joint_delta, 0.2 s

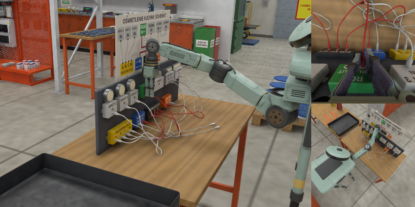R joints 21 113 -90 45 107 -106 26, 871 36 201, 1 0 -100, -1 100 0, 10. Torso joints 576. Base. Camera 130 1572 729, 40 -86 -32, -90 -43 3

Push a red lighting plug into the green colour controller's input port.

R486497496474489506486490 B500500500
